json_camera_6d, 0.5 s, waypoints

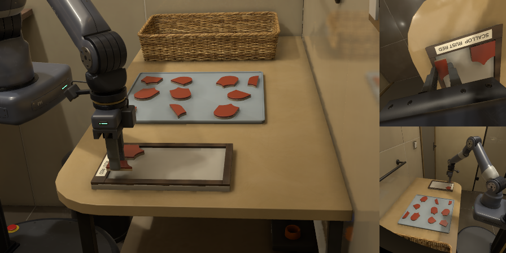R -146 67 1068, 5 90 42, 11 -43 90, 26. Base. Camera 1355, -5 -91 -42
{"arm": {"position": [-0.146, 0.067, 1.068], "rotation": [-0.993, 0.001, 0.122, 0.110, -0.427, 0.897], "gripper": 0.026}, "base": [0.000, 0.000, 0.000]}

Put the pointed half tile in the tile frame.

{"arm": {"position": [-0.146, 0.075, 1.074], "rotation": [-0.993, -0.006, 0.118, 0.109, -0.424, 0.899], "gripper": 0.016}, "base": [0.000, 0.000, 0.000]}
